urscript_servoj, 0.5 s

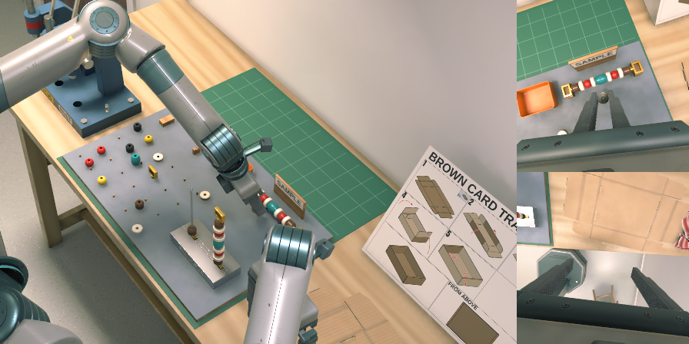R joints 111 74 -88 116 -74 107 -135, 463 -440 272, 0 0 -100, 0 -100 0, 128. L joints 105 7 -121 90 -98 55 82, 704 -27 67, 38 -4 -93, -10 -100 0, 23. Torso joints 674. Base. Camera -8 -986 1480, 40 54 -74, 84 -54 5
servoj([1.9449, 1.2837, -1.5329, 2.0263, -1.2938, 1.8759, -2.3542]) # right
rq_move(0) # right
servoj([1.8288, 0.1278, -2.1173, 1.5624, -1.7164, 0.9685, 1.4240]) # left
rq_move(209) # left
set_torso([0.674])
set_base([0.000, 0.000, 0.0000])

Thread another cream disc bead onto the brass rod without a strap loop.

servoj([2.0213, 0.2044, -2.0190, 1.7875, -1.6022, 1.0905, 1.4860]) # left
rq_move(255) # left
set_base([0.000, 0.000, -0.0002])
